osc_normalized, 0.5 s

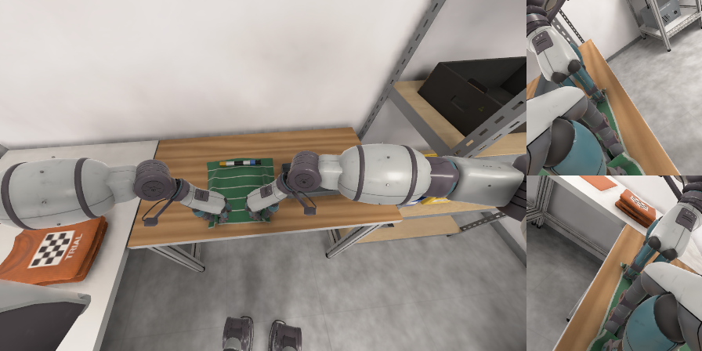R 441 46 821, 1 1 -100, -20 98 1, 7, tips 21 43 153, 29 71 155, 6 70 154. L 409 202 821, 0 0 -100, -20 98 0, 11, tips 21 -39 153, 29 -73 155, 5 -68 154. Camera 185 9 1434, 57 7 -82, 13 -99 0

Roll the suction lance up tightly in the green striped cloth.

[-0.005, 0.027, -0.002, 0.000, 0.000, 0.000, 1.00, 0.000, 0.054, 0.001, 0.000, -0.057, -0.002, 0.000, -0.045, 0.001, 0.005, -0.033, -0.004, 0.000, 0.000, 0.000, 1.00, -0.004, -0.047, 0.004, -0.002, 0.050, 0.001, 0.000, 0.034, 0.003]
